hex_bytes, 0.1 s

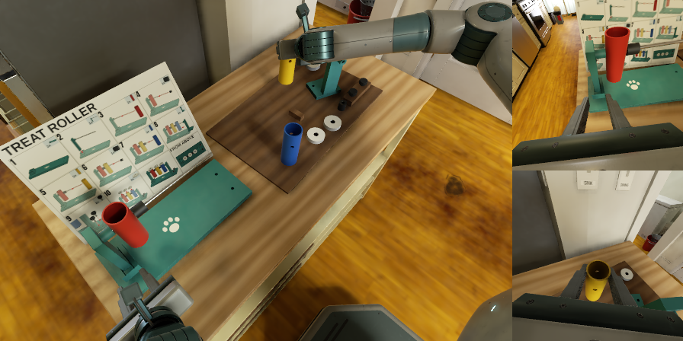R 101 582 824, -17 59 79, 98 0 22, 49. L -244 635 134, -53 67 51, 69 0 72, 40. Base. Camera 1623, 0 84 54, 100 0 0

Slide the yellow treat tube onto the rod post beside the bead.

7C47797A38B7806774B21800800800800800800B08800800800
